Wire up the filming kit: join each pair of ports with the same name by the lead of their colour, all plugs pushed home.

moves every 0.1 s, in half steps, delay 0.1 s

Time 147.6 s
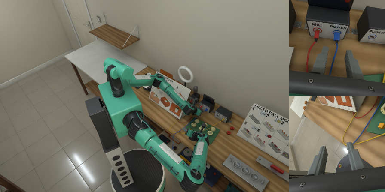C544 R544815475462546580576565499039e531752353 L586832534562564546560499420033e497773579

R451542514474550565500 L411460459501534498503
R451542514472548564500 L405470468501536498500e474478558
R450544512472546564500 L400484479500536497500e467482560
R451546510473546562500 L395498492500534497500
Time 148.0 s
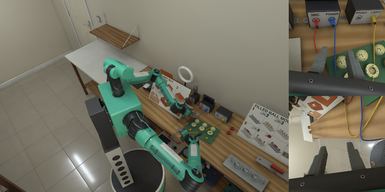C544 R534824478470546584532588464039e531753354 L568824526573562529538499407036e492769591

R451548507472546561500 L394510504502534497504
R452550505471546558500 L395518510502534497500
R454550502474546555500 L396522512500534497503
R456554501473548552500 L395522514498534499500
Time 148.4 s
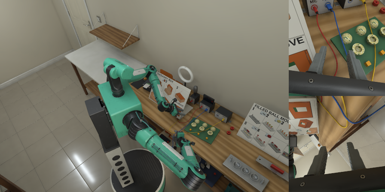C544 R525835480477550583477580445039e534755357 L546827526579560511514499401043e482767605

R457554499473546549500 L398522513500532497503
R460558498474548548500 L395522514501532498500
R463560496476552544500 L395522514501532498503e428490554
R465560497478554538500 L396520512500532497500e424488552
